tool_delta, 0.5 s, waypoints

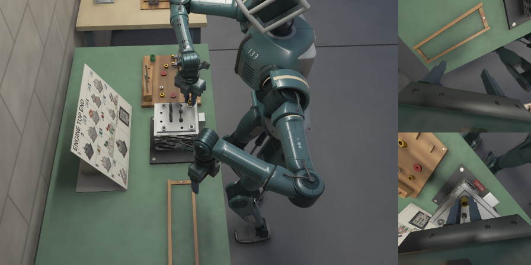R -25 1230 1125, 0 100 0, 86 0 -51, 18. L 25 1170 726, 0 100 1, 61 -1 79, 82. Base. Camera 1382, 1 79 62, 100 -1 0

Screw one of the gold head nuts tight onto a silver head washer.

R501500502500500502492 L500500501500499499500 B500500500
